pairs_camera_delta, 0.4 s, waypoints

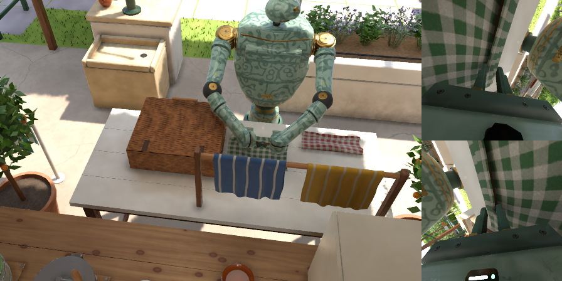R 189 -10 1979, 12 -2 99, -10 99 3, 20. L 324 7 1963, 9 -2 100, 10 -100 -3, 20. Base. Camera 1474, 0 -68 -73

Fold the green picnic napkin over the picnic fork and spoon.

R: position x=-1 y=+5 z=-8 rotation rx=-1.5 ry=-0.4 rz=+0.0 grip=+16 | L: position x=-1 y=+5 z=-8 rotation rx=-1.5 ry=+0.0 rz=+0.0 grip=+15 | base forward=+0 left=+0 turn_left=+0.0
